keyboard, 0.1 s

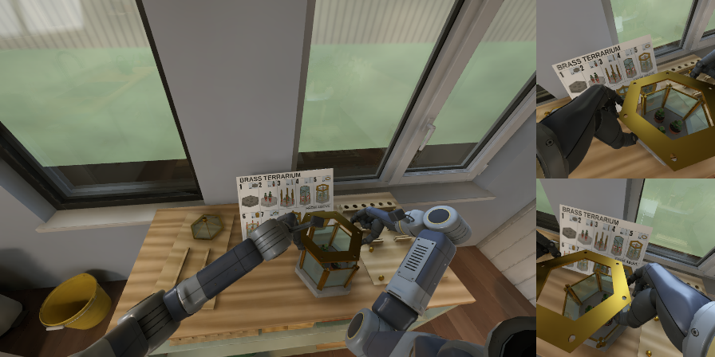R 287 555 374, -46 89 -5, -9 1 100, 36, tips 13 11 124, 15 82 125, 6 44 73, -10 40 65, -21 40 58. L 100 555 356, 44 90 3, 9 -1 -100, 36, tips 14 -12 124, 15 -83 125, 6 -44 73, -10 -40 65, -22 -40 59. Base. Camera 801, 0 66 76, 100 0 0

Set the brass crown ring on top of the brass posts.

R> d6 f10 x1 L> d6 f10 s1 x1
